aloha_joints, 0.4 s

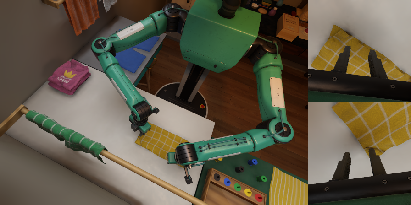R joints 78 37 -90 98 -107 81 -97, 618 -164 837, 12 -1 -99, 36 93 3, 36. L joints 80 20 -91 74 84 -85 80, 672 75 839, -4 -1 -100, 43 -90 -1, 36. Torso joints 598. Base. Camera 871 -35 1664, -48 -14 -87, -42 90 9
[1.403, 0.342, -1.583, 1.287, 1.474, -1.480, 1.397, 0.33, 1.353, 0.645, -1.563, 1.703, -1.874, 1.422, -1.696, 0.33, 0.598, 0.000, 0.000, 0.000]

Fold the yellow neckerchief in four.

[1.401, 0.175, -1.576, 1.154, 1.503, -1.516, 1.233, 0.33, 1.353, 0.698, -1.602, 1.882, -1.978, 1.388, -1.773, 0.33, 0.598, 0.000, 0.000, 0.000]
